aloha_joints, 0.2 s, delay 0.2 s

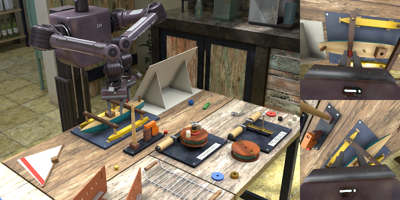R joints 112 41 -119 104 -72 11 16, 477 -198 932, 0 -1 -100, -70 -71 0, 40. L joints 106 4 -110 102 -69 12 7, 391 -44 916, 0 0 -100, 1 -100 0, 16. Torso joints 719. Base. Camera 1602 -1200 1677, -61 67 -42, 75 66 -3
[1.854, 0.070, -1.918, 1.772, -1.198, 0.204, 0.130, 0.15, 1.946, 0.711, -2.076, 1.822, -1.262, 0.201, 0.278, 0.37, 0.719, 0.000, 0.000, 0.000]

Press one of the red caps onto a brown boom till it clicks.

[1.834, 0.062, -1.936, 1.757, -1.186, 0.193, 0.114, 0.00, 1.946, 0.711, -2.076, 1.823, -1.262, 0.201, 0.278, 0.37, 0.719, 0.000, 0.000, 0.000]
